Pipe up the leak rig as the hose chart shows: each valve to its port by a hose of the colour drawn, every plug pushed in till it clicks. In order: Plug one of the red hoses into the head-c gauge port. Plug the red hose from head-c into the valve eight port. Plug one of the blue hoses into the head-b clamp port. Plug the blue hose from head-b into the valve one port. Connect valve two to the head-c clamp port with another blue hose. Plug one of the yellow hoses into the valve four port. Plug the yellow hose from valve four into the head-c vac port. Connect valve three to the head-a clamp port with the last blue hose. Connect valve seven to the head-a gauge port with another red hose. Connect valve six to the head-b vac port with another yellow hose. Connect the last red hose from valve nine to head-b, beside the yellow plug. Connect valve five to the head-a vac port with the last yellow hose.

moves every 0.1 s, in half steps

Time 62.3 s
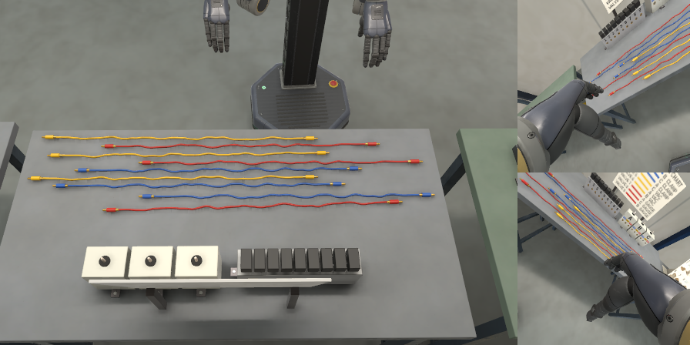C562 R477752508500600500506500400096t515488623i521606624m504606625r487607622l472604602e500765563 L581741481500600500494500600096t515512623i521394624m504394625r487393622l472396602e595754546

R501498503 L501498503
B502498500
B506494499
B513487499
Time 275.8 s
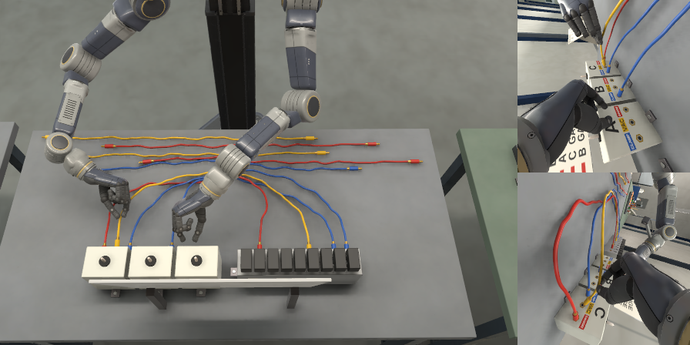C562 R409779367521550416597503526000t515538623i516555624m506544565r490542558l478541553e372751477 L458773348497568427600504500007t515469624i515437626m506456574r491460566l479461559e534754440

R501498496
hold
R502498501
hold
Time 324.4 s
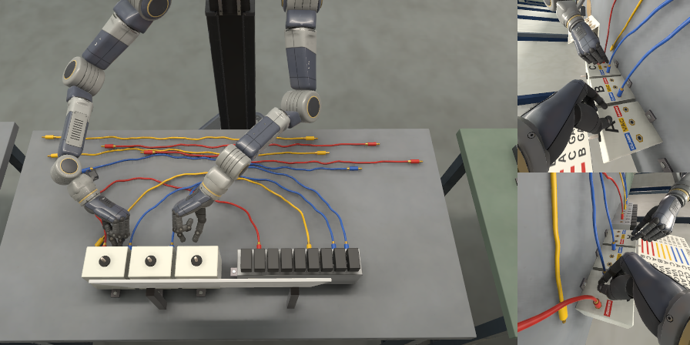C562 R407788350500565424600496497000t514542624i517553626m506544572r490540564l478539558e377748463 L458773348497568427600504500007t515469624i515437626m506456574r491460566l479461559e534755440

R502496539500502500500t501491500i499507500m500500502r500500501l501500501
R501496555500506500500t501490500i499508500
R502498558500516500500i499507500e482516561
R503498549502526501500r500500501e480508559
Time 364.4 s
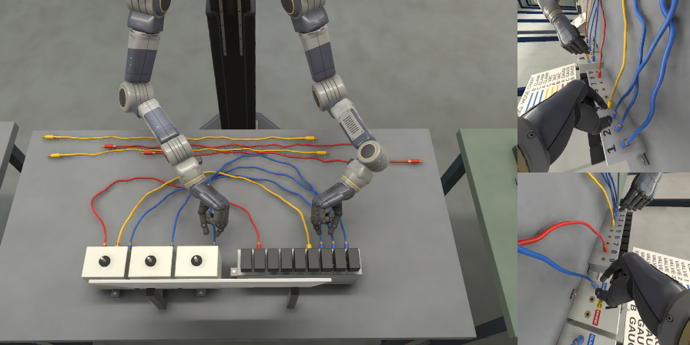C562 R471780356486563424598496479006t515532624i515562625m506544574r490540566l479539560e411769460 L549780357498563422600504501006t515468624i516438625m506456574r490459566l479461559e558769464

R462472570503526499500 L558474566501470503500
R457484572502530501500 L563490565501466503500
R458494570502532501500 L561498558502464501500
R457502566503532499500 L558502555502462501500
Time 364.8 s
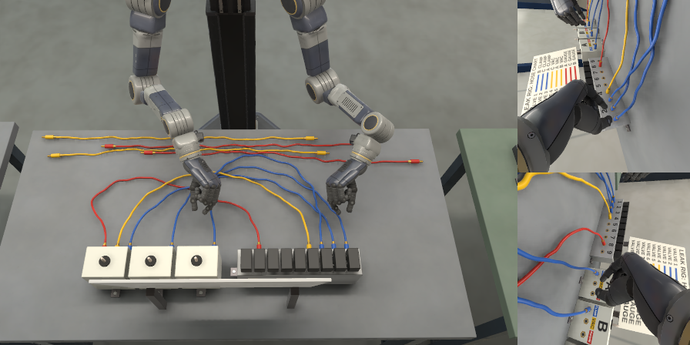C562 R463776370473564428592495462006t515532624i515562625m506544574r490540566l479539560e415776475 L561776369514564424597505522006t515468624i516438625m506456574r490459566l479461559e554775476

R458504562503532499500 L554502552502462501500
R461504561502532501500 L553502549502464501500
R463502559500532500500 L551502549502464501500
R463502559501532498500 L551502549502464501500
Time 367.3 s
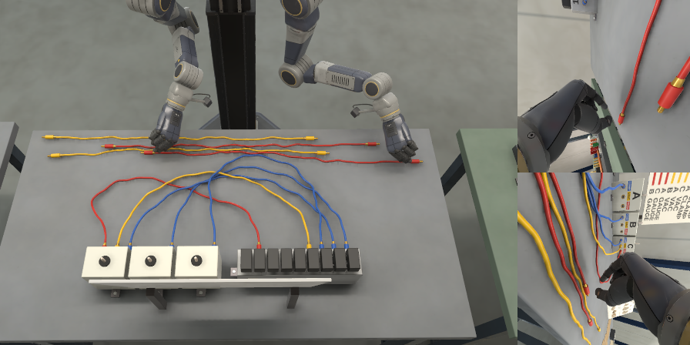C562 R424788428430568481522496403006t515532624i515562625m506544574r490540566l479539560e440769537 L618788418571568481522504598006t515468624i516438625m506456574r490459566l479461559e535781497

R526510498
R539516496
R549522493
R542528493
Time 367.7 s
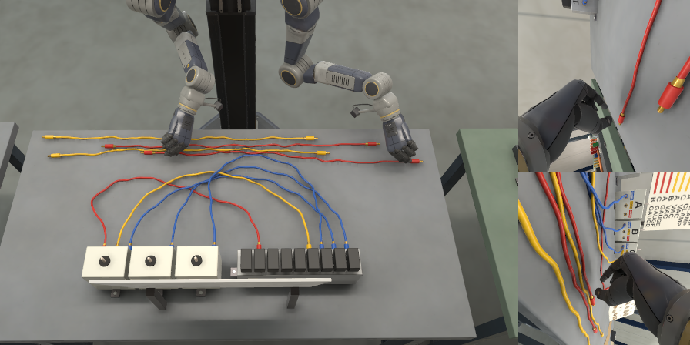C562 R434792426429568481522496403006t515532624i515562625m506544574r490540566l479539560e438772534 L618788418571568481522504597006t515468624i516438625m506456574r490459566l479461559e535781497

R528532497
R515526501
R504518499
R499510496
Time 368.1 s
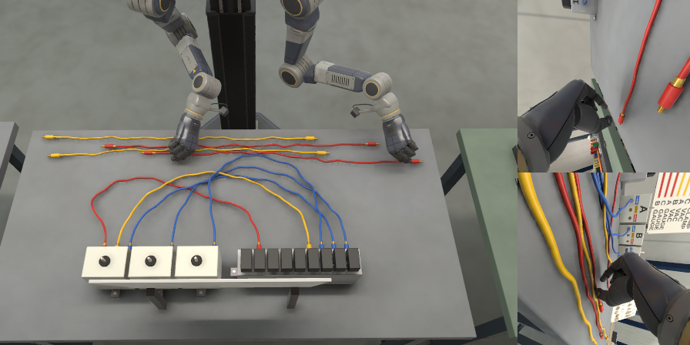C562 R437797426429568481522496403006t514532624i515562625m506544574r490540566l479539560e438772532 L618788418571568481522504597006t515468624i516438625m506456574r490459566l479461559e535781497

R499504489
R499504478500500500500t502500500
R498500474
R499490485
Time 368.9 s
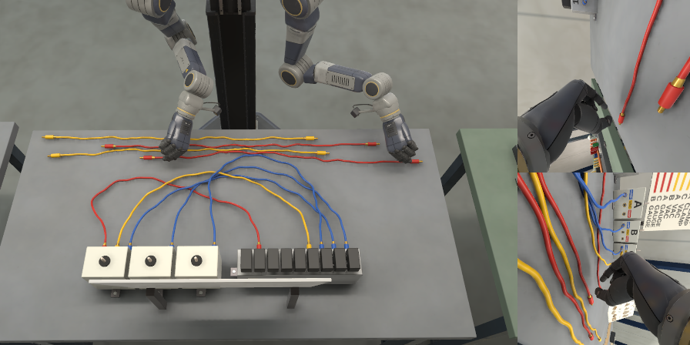C562 R430789422430568481523496403005t516532624i515562625m506544574r490540566l479539560e437775527 L618788418571568481522504597006t515468624i516438625m506456574r490459566l479461559e535781497

R444482509497494501500e520480536
R464494507
R488498504499498502500
hold
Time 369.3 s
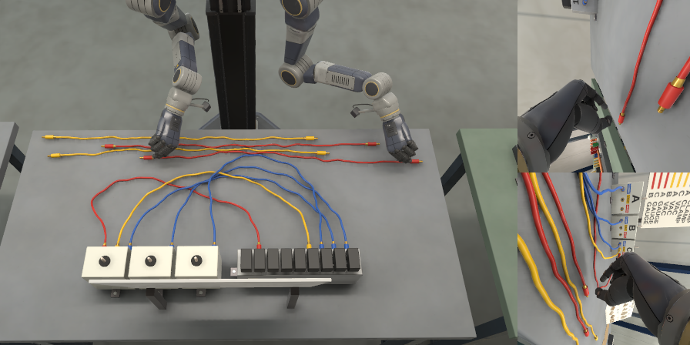C562 R424788423429568479525496403005t515532624i515562625m506544574r490540566l479539560e440772533 L618788418571568481522504597006t515468624i516438625m506456574r490459566l479461559e535781497

hold
hold
R497508501 L501506503
R497518503501498498500 L503516503
R497528503 L503528505500502500500
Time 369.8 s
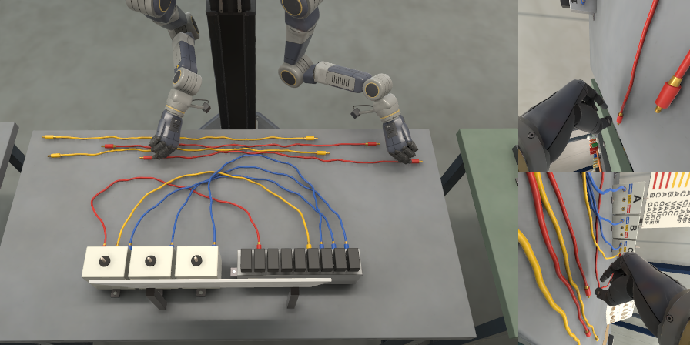C562 R424790423430568478526496403005t515532624i515562625m506544574r490540566l479539560e440771533 L618790418571568481522504597006t515468624i516438625m506456574r490459566l479461559e534781497

R497534503501498498500 L503532505500504500500
R497534503 L501532504
R499530504 L501528503
R499522502 L499520502
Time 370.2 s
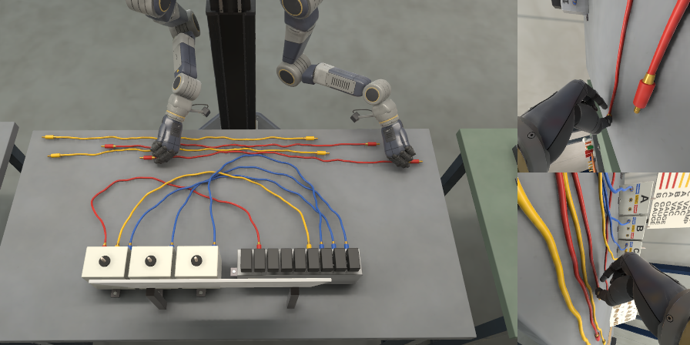C562 R424797423430568478526496404005t515532624i515562625m506544574r490540566l479539560e441770535 L619797419570568480524504597006t515468624i516438625m506456574r490459566l479461559e533781498

R499512502 L499510502
R497508501t502499500 L497508501
Lt502500501
Rt503499500 Lt502498500i500503499
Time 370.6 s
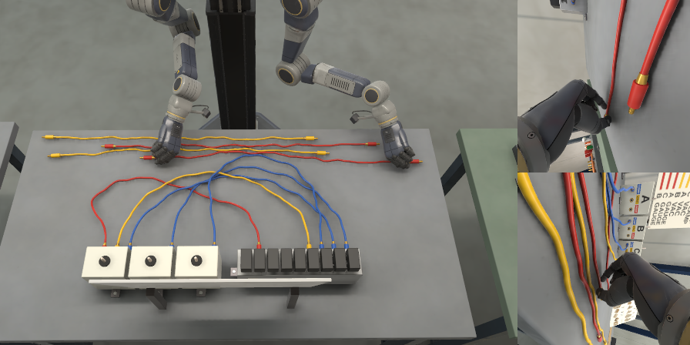C562 R424798423430568477527495404005t513533624i515562625m506544574r490540566l479539560e441770536 L619798419571568480524504597006t513468624i515438625m506456574r490459566l479461559e532781499

Rt503499501 Lt502493499i501508498m500500497r500500498l500500498
Rt503503501i501497501 Lt503491497i502511497r500500497l501500497
Rt502504500i500496500 Lt503486495i502515495m500500497
Rt502505500i501495500 Li502513495m500500497r500500497l501499497
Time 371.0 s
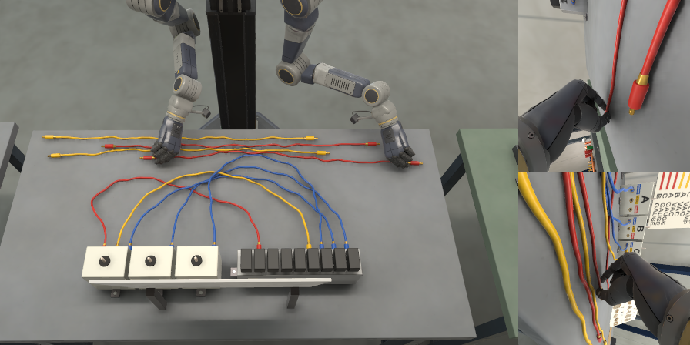C562 R424798423430568477527495404004t513533625i515560626m506544574r490540566l479539560e441770536 L619798418571568480524505597000t515461622i516443624m506456571r490459563l479461557e532781499

R497506501t502506500i501493500 L499502504t501496499i501507498m500500497r500500497
R497502503t502505500 L499500504t501500500i501503499m500500497l500500498
R497502503t501505500i501492499 L499498502m500500497r499499498l500499499
R497500503t501506500i502490498 Lt501499500i501504499m500500499
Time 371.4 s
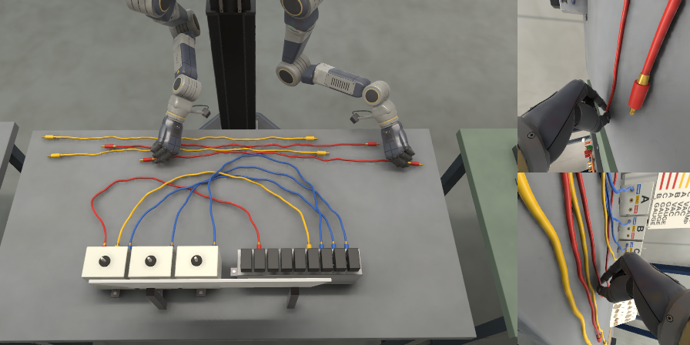C562 R424798423430568477527495404000t514538625i516557627m506544574r490540566l479539560e441770536 L619798419570568480524504597000t515462622i516443624m506456568r490459560l479460554e533781499

Rt501507500 Lr500499500
Rt501506499i501492498 Ll500500501
Rt502511496i502486496m500500499r500500499l500500499
Rt501512495i502484495m500500497r500500497l500500497
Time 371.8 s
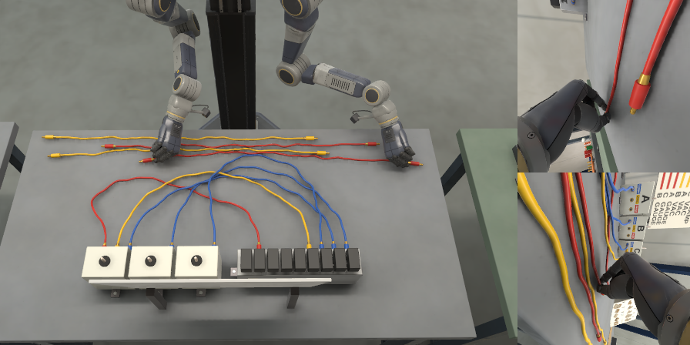C562 R424798423430568478527496404000t514540626i516556627m506544574r490540566l479539559e441770536 L619798419570568480524504597000t515462623i516443625m506456567r490458560l479459555e533781498

Rt502513495i503483494 Lm500500499r500500499l500500499
Ri503485495m500500497r500500497 Lm500500498r500500498l500500498
Rt502515495i503483494m500500497r500500497l501500498
R499502502t502517494i503481493m500500497l501501498 L499498502
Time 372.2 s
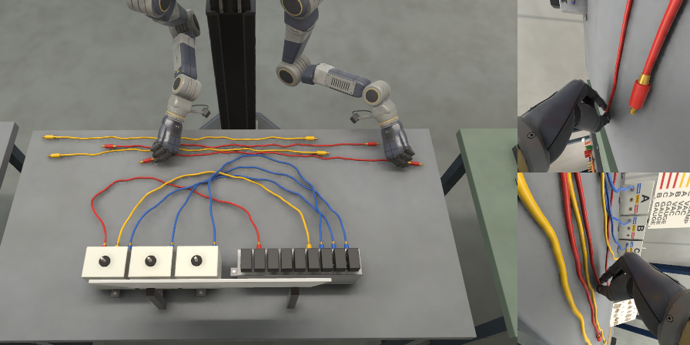C562 R424797423430568478526496404000t515539625i517555627m506544570r491540562l479540556e441770535 L619798419570568480524504597000t515462623i516443625m506456566r490458559l478459553e533781498

Rt502518493i503480492m500500497r500500497l500501498 Lm500500501r499500500l501500500
Rt501520493i501478492m500500497r500500497l500500498
Rm500500497l500500498 Li500504499r500500501l500500501
Rt502513496i503485495m500500497r499501498l500500498 Ll500500501
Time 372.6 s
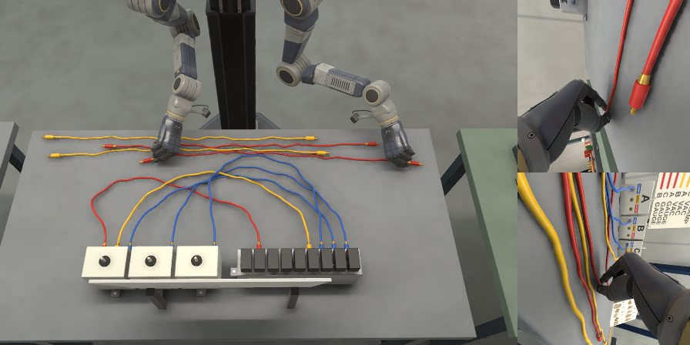C562 R424798423430568478526496404000t514539625i517555627m507544566r491540559l479540554e441770536 L619798419570568480524504597000t515462623i516443625m507456567r490459559l479459553e533781498

Rt501511497i501487496l500501499
Rt501512496i501485495m500501500r499502500 Lt501497500
Rt502513496i502484495m500500501
Rt502515495i503483494 L497496501i501504499
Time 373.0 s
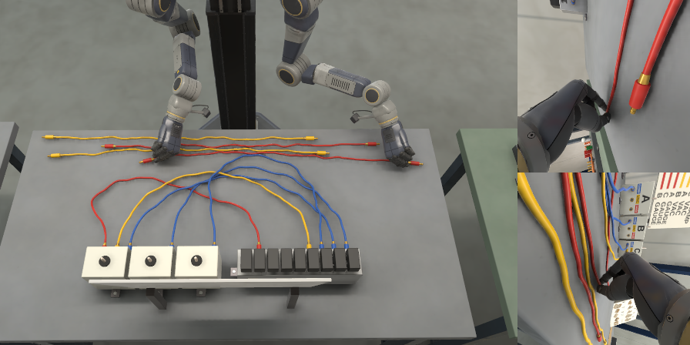C562 R424798423430568478527496404000t514539625i516555627m507544565r490541558l478541553e441770536 L619798419570568480524504597000t515462623i516443625m507456567r490459559l478459554e533781498

R495498496500496500500t502516495i503482494 L492494499498504499500t501497499i501505498
R490494486500492500500t502517494i503481493r500501499 L485492495499510497500
R479488468499484502500m500501499 L468486487501516498500t501497499i501506498
R470482450499478504500t502512496i502485495m500501498r500501498l500500499 L450484479499524497500
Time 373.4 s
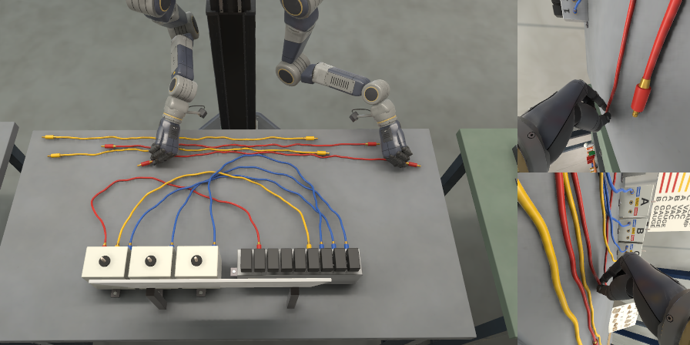C562 R423797421431568475531496405000t514539625i516555627m507544565r490542558l478541553e439772533 L616797418570568477528504596000t515461623i516443625m507456567r490459559l478459554e532781499

R462482430499478504500i502486495 L432486471499526497500
R458484418497480501500r500500499 L421488465499524497500
R456488411497484501500 L416490461501520498500
R458488410497488501500t502510497i502486496m500500501r500500501l501500501 L414492461500518500500
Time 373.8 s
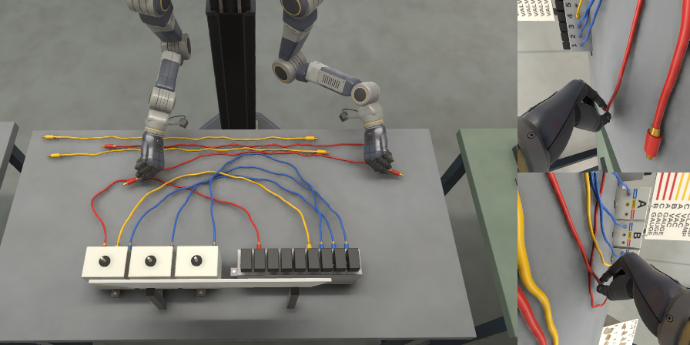C562 R413793402435566463546496411000t514540625i517556627m507545563r490542557l478541552e433779517 L599794409565566463547503588000t515462623i517443625m507456567r490459559l478459554e529781502

R463482414497488501500t501510497m500499502r500500502 L412492460498520499500
R470476420497484501500m500499503r500499502l501499502 L413494458498526499500
R480476432497476503500t501511496r500499502 L418492460498532499500
R489480446497470503500t502513496i502485495 L426490463498534499500
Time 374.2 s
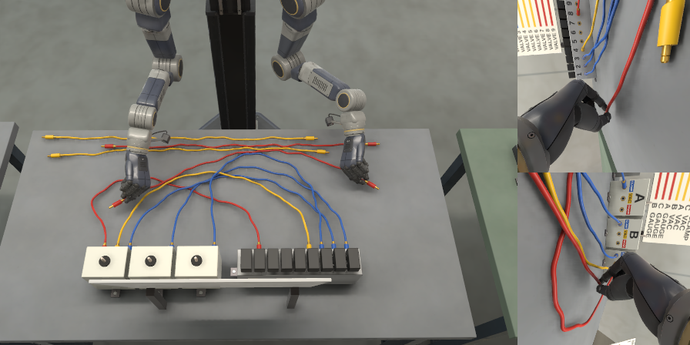C562 R407789383439564454557496418000t514539625i517555627m507544566r490542559l479540553e428781499 L580792399558565451562504578000t515462623i517443625m507456567r490459559l478459554e529781504

R496484461497466501500t502514495i502484494 L435490466498536499500
R506486470497466501500t502515495i503483494r500500499l500501500 L445488469498538499500
R511488478497464501500t502514495i503484494m500500499r500501499l500501499 L449484470498538499500
R514490484497464501500t501511497i501487496m500501500 L451484471498538499500
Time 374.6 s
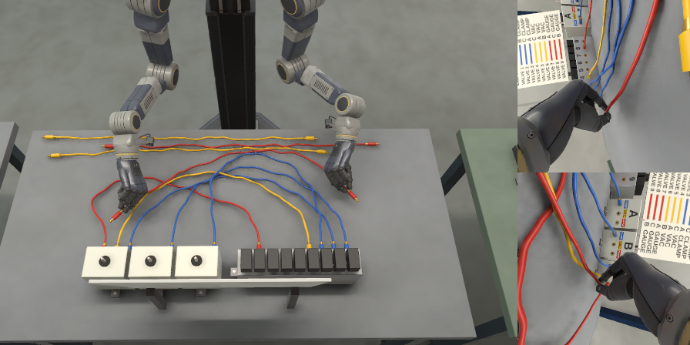C562 R408786375451563439576496435000t516539625i519556627m507544566r490542559l479541553e424781491 L566790391542564436581504558000t515462623i517443625m507456567r490459559l478459554e533781500

R517492487498464499500t500512496i499486495 L453484470496538499500
R521494488498464499500t500513496i500484495m500500499 L455484470496538499500
R524496491500462500500t502511497i502487496r500500499 L455486470498538499500
R529496495500462500500 L455488470498538499500e540492461
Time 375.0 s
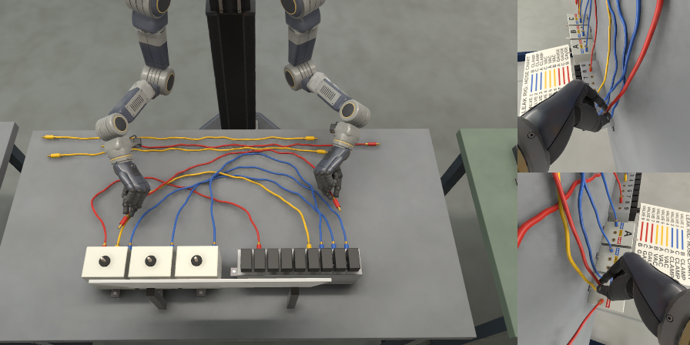C562 R413785372470562428591496458000t514539625i516555626m507544565r490542558l478541553e421780486 L555787384523563425595504532000t515462623i517443625m507456567r490459559l478459554e540781492

R533496496498462499500m500500499 L455490470497536501500
R539498496500462500500 L453492470499536502500
R544500496500462500500 L448494468500536500500
R551498494500462500500 L442498466500534500500
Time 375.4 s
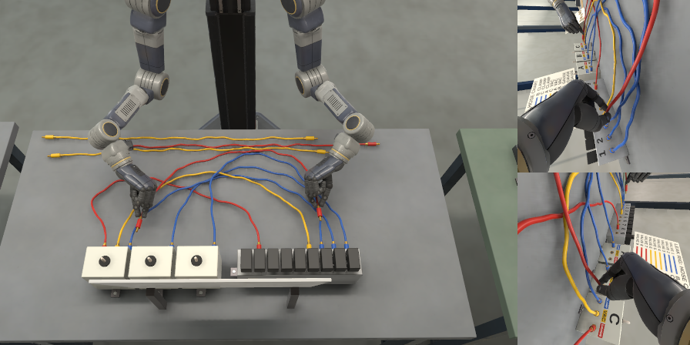C562 R421785371488562422598496482000t514539625i516555627m507544565r490542558l478541553e417778480 L545785377504562422600504509000t515462623i517443625m507456567r490459559l478459554e548778482

R566498491500464500500 L432504463500532500500
R578496486500468500500e484488465 L420508461502528501500
R588494483500474500500 L414512461502520501500
R588496477500480500500l500500499 L416512461502510501500
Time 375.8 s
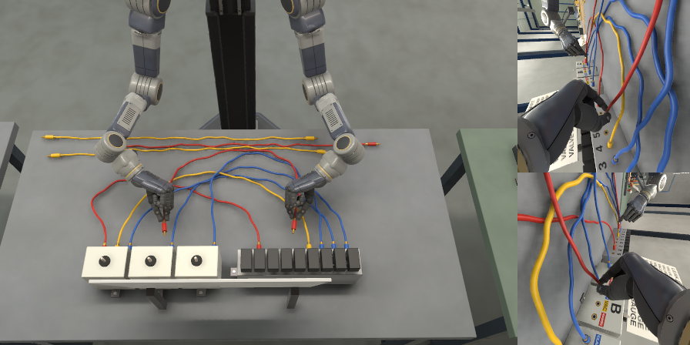C562 R437785367508562422600496507000t514539625i516555627m507544565r490542558l478541553e414776473 L529787369487563424599504486000t515462623i517443625m507456567r490459559l478459554e551775472

R577508473501488498500 L430506464m500500501r500500501
R556516472503496499500t502512496i502486496 L449500468l501500501
R535516476t502513496i503485495m500500499r500501499 L470498475498498499500m500500502
R519512481502500501500t502515495i503483494l500501499 L485498482r500500501l500501501
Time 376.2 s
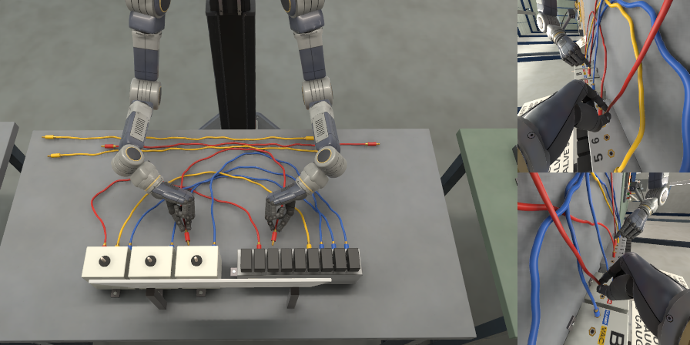C562 R453787360514563424599496515000t514539625i516556627m507544564r490542557l478541552e416773466 L515788360485564424599504484000t515462623i517443625m507456568r490459560l479459555e549772466

R508506490t502513496i503484495m500501499r499501499 L493498489500498500500
R500500494t501510497i501487496 L497498495m500500499
Rl501500500 Lr500500499l500500499
R499498502m500500501r500499500l501499501
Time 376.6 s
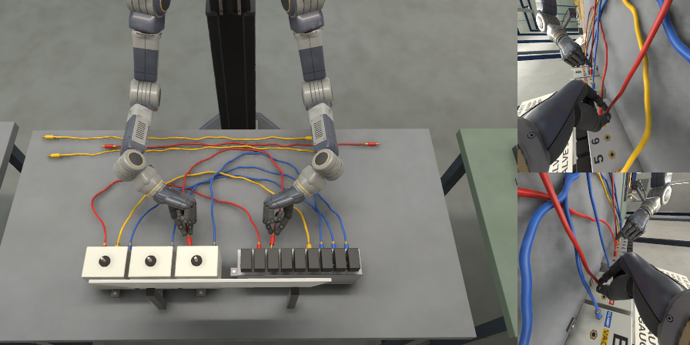C562 R453788358514564424599496515000t514539625i517555627m507545563r489543556l478542551e416772464 L514788358486564424599504485000t515462623i517443625m507456568r490459561l478460555e549772464

hold
Ri502487496
hold
Ll501499500
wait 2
R501498498504514499500 L497496497502492501500
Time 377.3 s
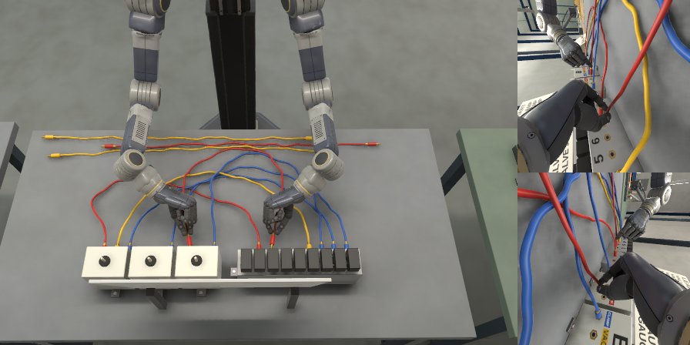C562 R453788358513564424599495514000t514539625i516555627m507545564r490542557l478541552e416772464 L514788358486564424599504485000t515462623i517443625m507456568r490459560l479459554e549772464

R502496494508524501500 L495494490504488499500
R503496492506520500500 L495494490504490499500
R501496492504512499500 L499496489502494501500
R501496490502508501500 L499498491500496500500
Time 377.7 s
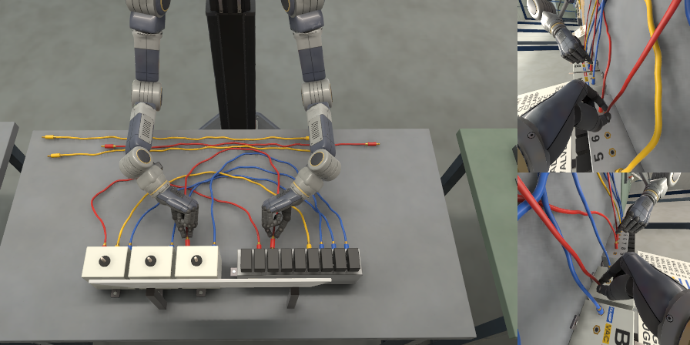C562 R453788356504568427600495500000t514539625i516555627m507545564r490542557l478541552e417773464 L513788355491566425600505492000t515462623i517443625m507456568r490459560l479459554e549771463

R503496491502506501500 L499498491500496500500
R506496494504514499500 L496496492503492499500
R510496495506524500500 L494494494504488499500
R514494496508526501500 L491494495504486501500
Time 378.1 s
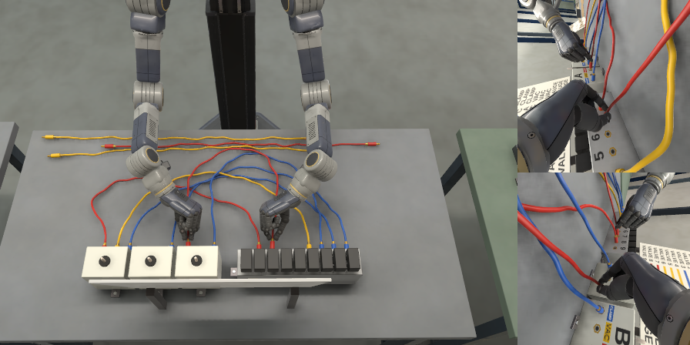C562 R455788355494571430599495487000t514539625i516555627m507545564r490542557l478541552e418772463 L513787354496568426600504499000t516462623i517443625m507456568r490459560l479459554e548771462

R513492494506522500500 L493496496504488501500
R506494494503512499500 L496498494t500496499
R502498494502504501500r500500501 L500498494
R499500496m500499501l500500501 L501500496500498500500r500500501l500501501
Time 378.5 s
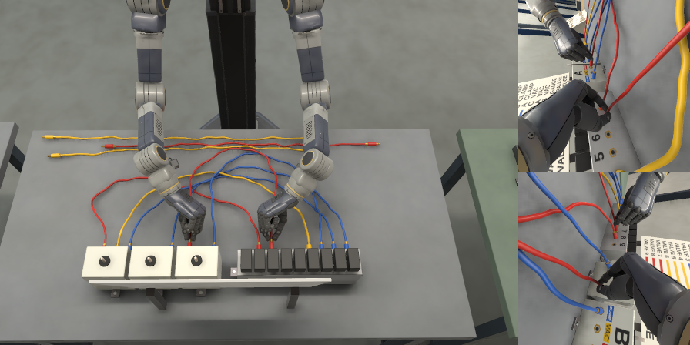C562 R456787354489573432598496479000t514539625i516555627m507545564r490542557l478541552e420772462 L512787353499569428600505503000t516462623i517444625m507456568r490459560l479459554e547770461

Rm500499502r500500502 L501500496m500500501
Rm500499502l500500502
R498498499498500499500m500500502r500499502 Ll500500501
Rm500500502l501499502 Lm500501501r500500501
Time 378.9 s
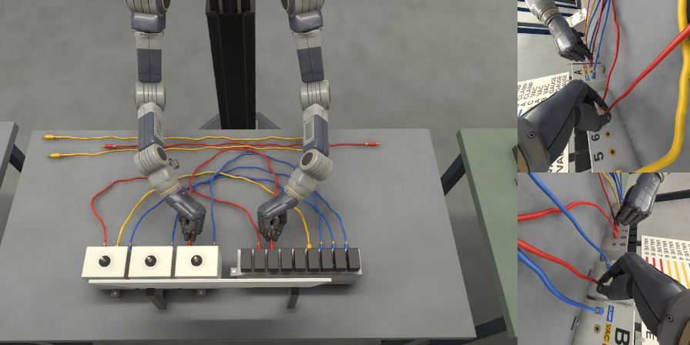C562 R456787354489573432598496479000t514539625i516555627m507544567r490542560l478541554e420772462 L512787353500569428600505504000t516462623i517444625m507456569r490459561l479460556e547770461

hold
R498500499
hold
Rm500500501r500500501
Rl500500501
L501498498
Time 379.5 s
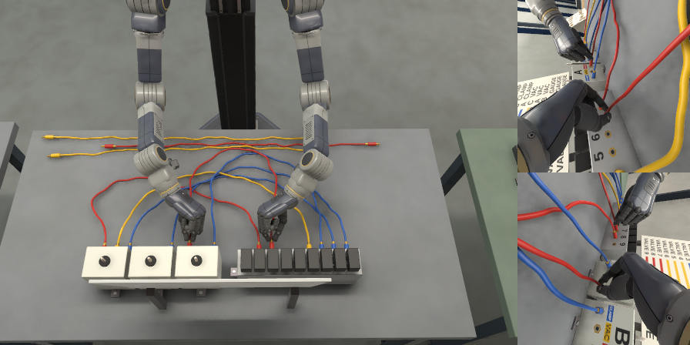C562 R456787354489573432598496479000t514539625i516555627m507544568r490541561l479540555e420772462 L512787353500569428600505504000t516462623i517444625m507457569r490459562l479460556e547770461

R498498493m500500501r500500501 L501498492
R499498485 L501496485
R500496481 L502496482
R499496478 L502498482
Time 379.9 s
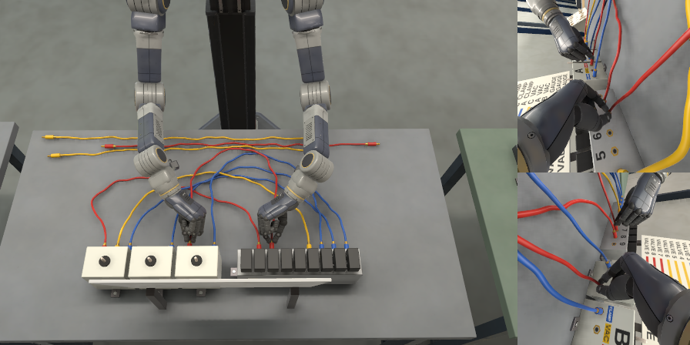C562 R456787353489573433598496479000t515539625i517555627m506544569r490541562l478540556e420771461 L512786351499569428600505504000t516461623i517446624m507457569r490459562l479460556e547769459

R497496478 L501500485
R494498479 L503500486
R496500488 L502504494
R496502501 L503506503
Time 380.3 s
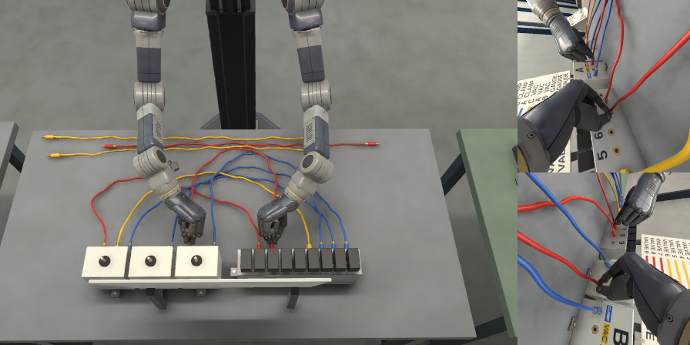C562 R456787351489573433598496479000t515539625i517555627m506544569r490541562l478540556e420770460 L512786350499569427600505504000t516460623i517447623m507457569r490459562l479460556e547768458

R497500503 L501508509
R497500501
hold
hold
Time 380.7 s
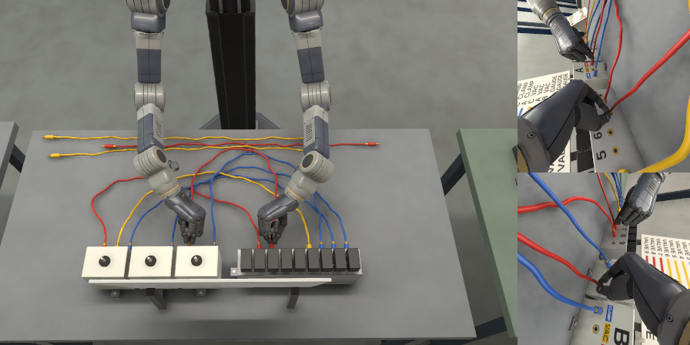C562 R456787352489573432598496479000t514539625i516555627m506544569r490541562l478540556e420771461 L512786350500569427600505504000t515460623i517447624m507457569r490459562l479460556e547769459

L500502500i500502500
L501500498t500501500i499499500m500500501r500501501l500500501
L502502494500502500500t500506501i499494501m500500502r499500502l500500502
L501506492503504499500t500509501i499490501
